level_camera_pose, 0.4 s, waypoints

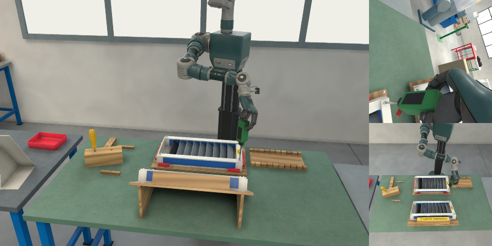R 290 668 1362, -33 93 -18, 51 1 -86, 36, tips 14 21 124, 24 71 125, 7 72 124, -10 42 56, -21 38 54. Base. Camera 926, 0 43 90, 100 0 0
R572667591467593482551501414036t500500500i500500500m500500500r500500500l500500500 B500500500

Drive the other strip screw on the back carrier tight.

R573666590469593478561501420020t508541484i498481494m499480492r500499500
